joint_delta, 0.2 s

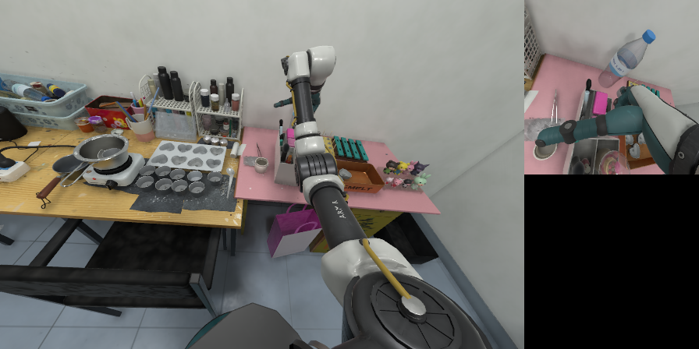R joints 75 39 65 7 -109 35, 561 -585 218, -5 20 -98, 46 -86 -20, 96, tips 95 -23 82, 20 42 63, 3 136 116, -12 103 122, -21 37 55. Torso joints 172. Base. Head -38 36. Camera 168 -58 543, 49 -49 -72, -60 -79 13

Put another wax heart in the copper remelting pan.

R487522481491509570499t500501501i500500500m500505497r499496501l500500500 B500500500
